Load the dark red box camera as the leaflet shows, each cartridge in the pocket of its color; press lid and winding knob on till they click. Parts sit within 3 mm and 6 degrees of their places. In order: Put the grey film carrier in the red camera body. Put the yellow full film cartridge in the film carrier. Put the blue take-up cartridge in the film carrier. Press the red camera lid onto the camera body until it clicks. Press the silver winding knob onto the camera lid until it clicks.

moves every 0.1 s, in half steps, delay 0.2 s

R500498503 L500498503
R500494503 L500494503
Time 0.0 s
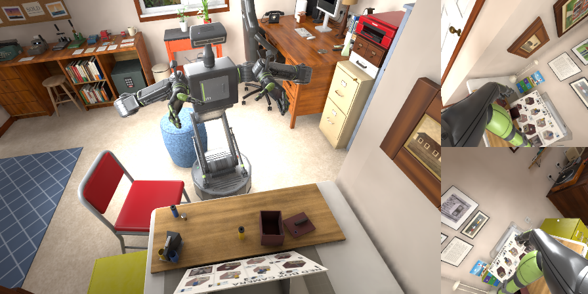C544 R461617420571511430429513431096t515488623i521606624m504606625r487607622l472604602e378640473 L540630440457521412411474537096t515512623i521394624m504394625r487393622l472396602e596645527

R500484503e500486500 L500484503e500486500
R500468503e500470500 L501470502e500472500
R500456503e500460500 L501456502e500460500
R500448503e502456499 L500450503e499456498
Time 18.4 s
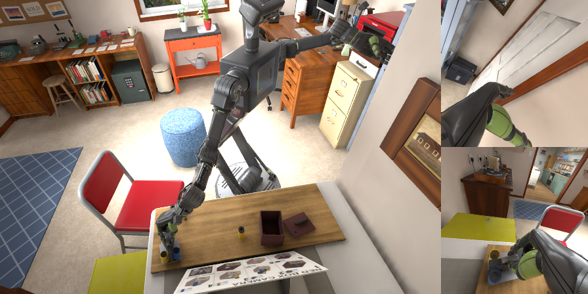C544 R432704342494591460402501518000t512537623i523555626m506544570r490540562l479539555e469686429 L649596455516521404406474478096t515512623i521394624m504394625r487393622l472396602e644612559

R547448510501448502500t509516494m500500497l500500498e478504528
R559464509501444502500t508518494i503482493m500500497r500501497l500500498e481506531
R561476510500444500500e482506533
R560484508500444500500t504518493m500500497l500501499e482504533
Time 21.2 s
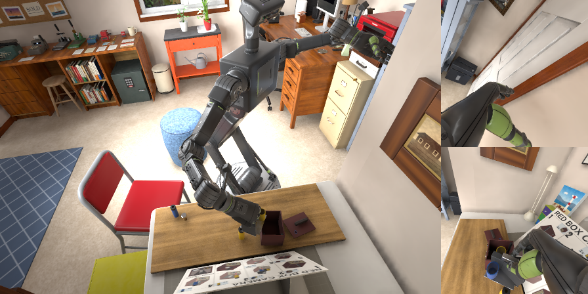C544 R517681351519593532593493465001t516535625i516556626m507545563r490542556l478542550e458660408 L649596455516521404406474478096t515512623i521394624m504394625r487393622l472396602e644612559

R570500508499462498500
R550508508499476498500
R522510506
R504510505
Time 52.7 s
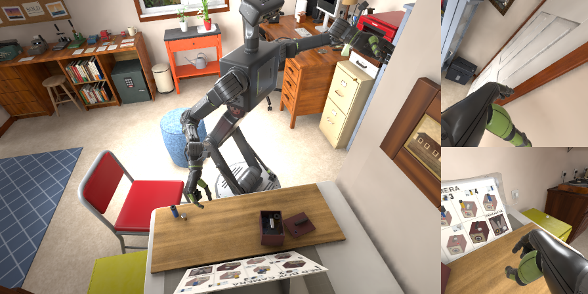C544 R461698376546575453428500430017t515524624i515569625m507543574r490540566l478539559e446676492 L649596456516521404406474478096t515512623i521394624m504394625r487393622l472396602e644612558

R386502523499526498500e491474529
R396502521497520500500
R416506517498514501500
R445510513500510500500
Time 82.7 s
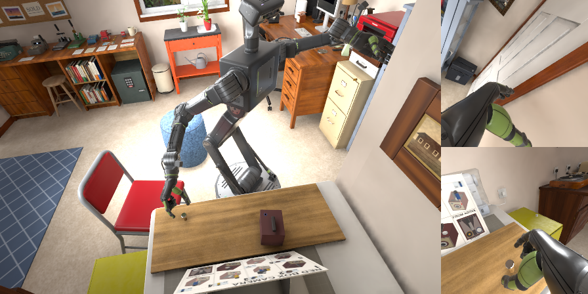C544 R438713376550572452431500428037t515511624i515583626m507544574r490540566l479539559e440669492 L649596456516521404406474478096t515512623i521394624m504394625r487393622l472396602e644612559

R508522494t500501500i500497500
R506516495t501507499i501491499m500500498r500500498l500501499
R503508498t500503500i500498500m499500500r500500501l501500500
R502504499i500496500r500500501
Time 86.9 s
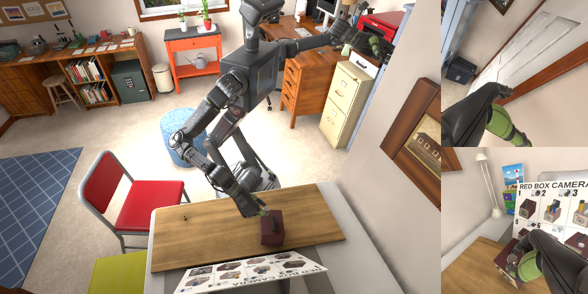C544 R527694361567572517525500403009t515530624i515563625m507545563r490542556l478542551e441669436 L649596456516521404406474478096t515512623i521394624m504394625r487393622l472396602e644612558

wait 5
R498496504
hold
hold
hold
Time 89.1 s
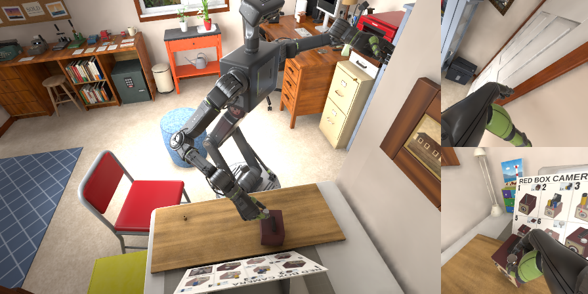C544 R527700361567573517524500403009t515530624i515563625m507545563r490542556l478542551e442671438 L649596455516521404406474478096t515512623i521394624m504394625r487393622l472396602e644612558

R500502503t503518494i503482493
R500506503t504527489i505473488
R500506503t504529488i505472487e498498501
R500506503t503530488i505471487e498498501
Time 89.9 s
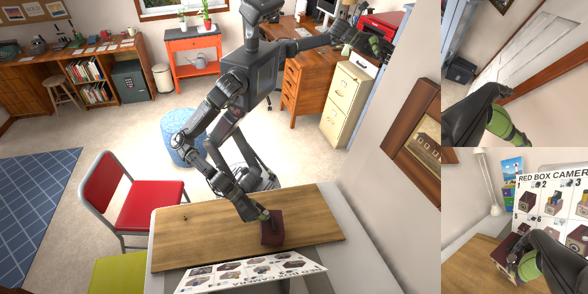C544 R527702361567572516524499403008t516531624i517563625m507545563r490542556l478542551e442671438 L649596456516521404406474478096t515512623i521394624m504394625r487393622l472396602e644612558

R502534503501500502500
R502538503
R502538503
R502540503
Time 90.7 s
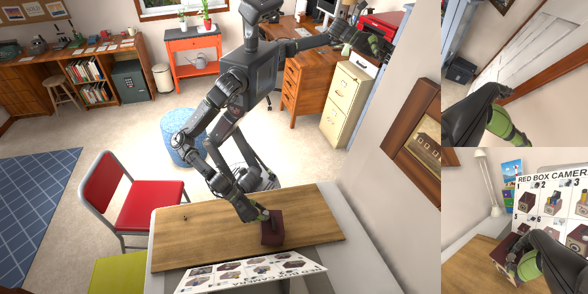C544 R526703361569571515524497403008t519531624i518563625m507545563r490542556l478542551e442672438 L649596457516520403406474479096t515512623i521394624m504394625r487393622l472396602e644612558

R504504505
R502496503
R502490503
R502488503
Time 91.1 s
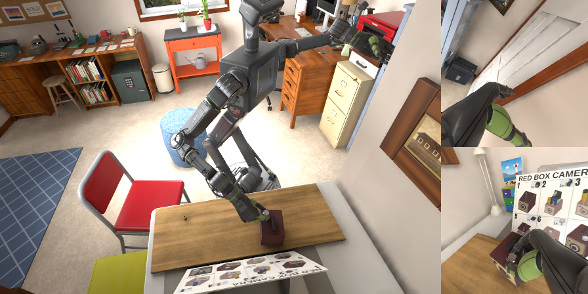C544 R527702361567572516524499403008t516531624i517563625m507545563r490542556l478542551e442671438 L649596456516521404406474478096t515512623i521394624m504394625r487393622l472396602e644612558

R502488503
hold
Rt505530488r500501500
R500492503
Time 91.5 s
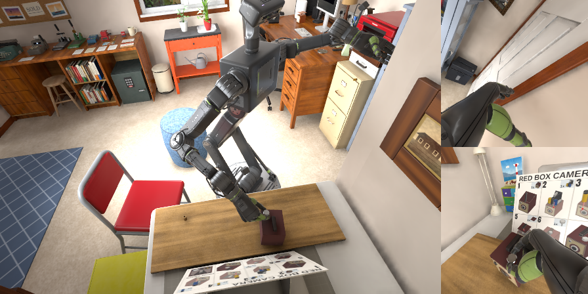C544 R527701361567572516524500403008t515531624i517563625m507545563r490542556l478542551e442671438 L649596455516521404406474478096t515512623i521394624m504394625r487393622l472396602e644612558

hold
hold
hold
R500498503
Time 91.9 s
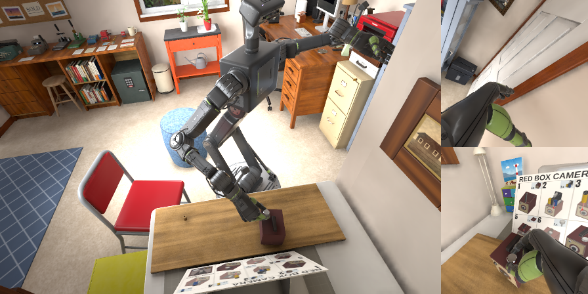C544 R527701361567572516524500403008t516531624i517563625m507545563r490543556l478542551e442670438 L649596455516521404406474478096t515512623i521394624m504394625r487393622l472396602e644612559

R500500503
hold
R498500501
hold
hold
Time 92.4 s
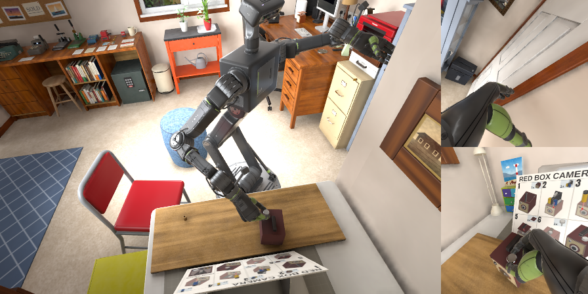C544 R527701361567572516524499403008t516531624i517563625m507545563r490543556l478542551e442671438 L649596456516521404406474478096t515512623i521394624m504394625r487393622l472396602e644612558

Rt503523492i502477491
R501500502t501508498i500492498
Rt500499500i501501500
Rt501498500i501504500
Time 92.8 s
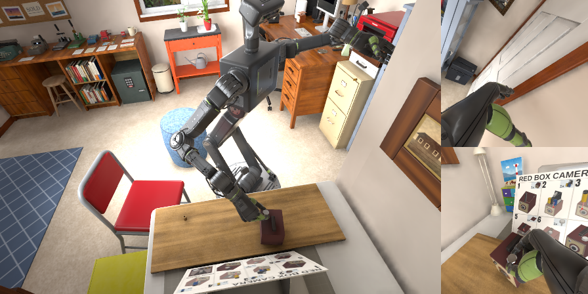C544 R527702362567572516524499403009t516530624i515563625m507545563r490543556l478542551e442671438 L649596456516521404406474478096t515512623i521394624m504394625r487393622l472396602e644612558

R498496501t501497499i501506500
R498492501t500496499i500505500m500499505r500498503l500498504
R500478503t500497500m500500506r500499503l500499503
R500468503i499501500m500500506r500498506l501498506
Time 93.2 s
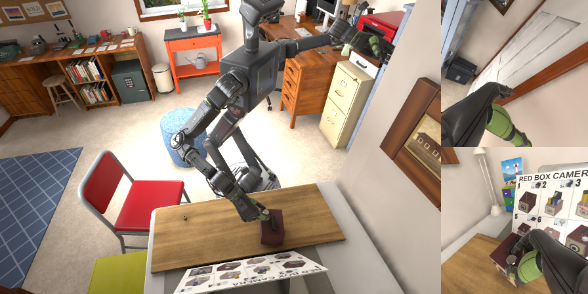C544 R527701361567572516524499403016t516525624i516568625m507545564r490543557l478541552e442671438 L649596455516521404406474478096t515512623i521394624m504394625r487393622l472396602e644612558

R500476503t499500500m499500506r500500504l501499504
Rr500500504l500500503
R500496503m500499504r500500502l500500502
Rm500500502r500500502
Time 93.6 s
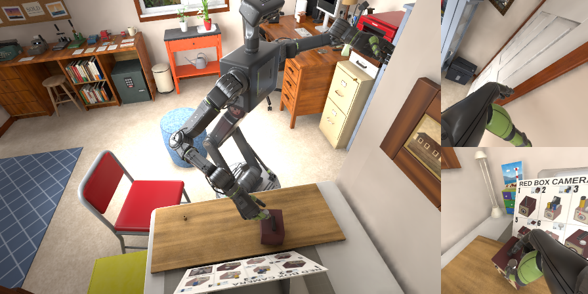C544 R527697361567572516524499403018t515524624i516570625m506544573r490541563l478539558e441669437 L649596456516521404406474478096t515512623i521394624m504394625r487393622l472396602e644612558

R500494503t500493500i499507500m500500501
R499480506t500481500i499519500r500499501l501500501
R497462510t500472501i500525501r500499501
R491450529t500478500i500519500
R484444553i500511499r500500501
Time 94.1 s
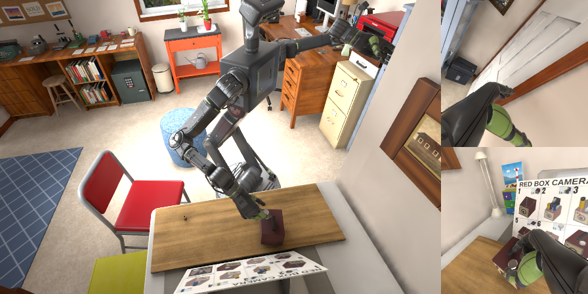C544 R527694362567572516524499403036t515512624i515583626m506544574r490541565l479539559e440668437 L649596455516521404406474478096t515512623i521394624m504394625r487393622l472396602e644612558

R480446574
R478448582
R479454577
R482462567
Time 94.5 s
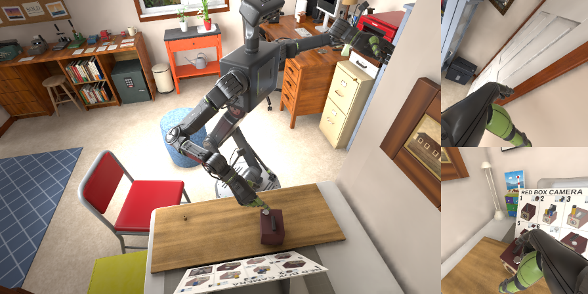C544 R523683374567572516524499403061t515495624i515599625m506544574r490541566l479539560e435667448 L649596456516521404406474478096t515512623i521394624m504394625r487393622l472396602e644612559

R488472551
R490480534
R496490518
hold
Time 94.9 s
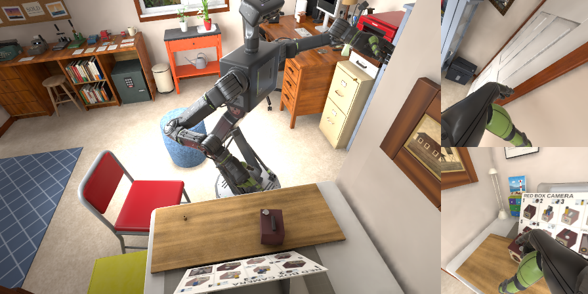C544 R520676387567573516524499403061t515495624i515599625m506544574r490541566l479539560e432666457 L649596456516521404406474478096t515512623i521394624m504394625r487393622l472396602e644612558

hold
R500498500
hold
hold
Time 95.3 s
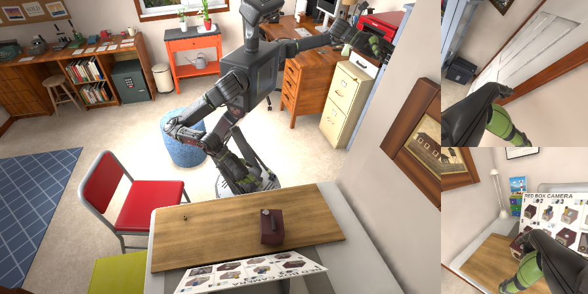C544 R519675388567572516524499403061t515495624i515599625m506544574r490541566l479539560e432666458 L649596456516521404406474478096t515512623i521394624m504394625r487393622l472396602e644612558

hold
hold
hold
hold
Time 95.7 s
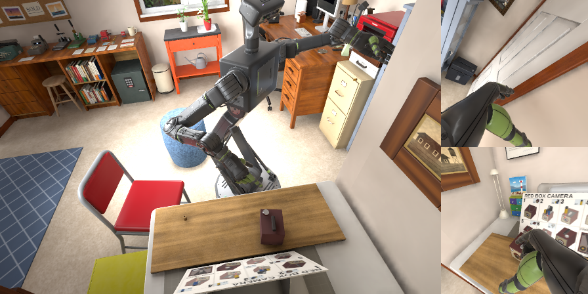C544 R519675388567572516525499403061t515495624i515599625m506544574r490541566l479539560e432666458 L649596456516521404406474478096t515512623i521394624m504394625r487393622l472396602e644612558

hold
hold
hold
hold
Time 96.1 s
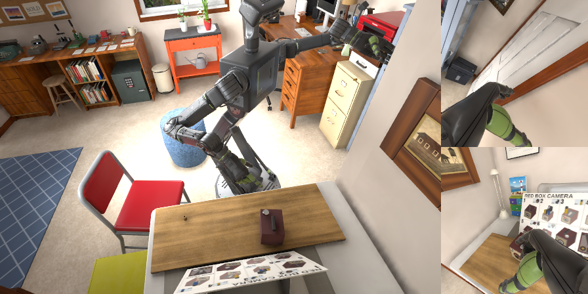C544 R519675388567572516525499403061t515495624i515599625m506544574r490541566l479539560e432666458 L649596456516521404406474478096t515512623i521394624m504394625r487393622l472396602e644612558

done
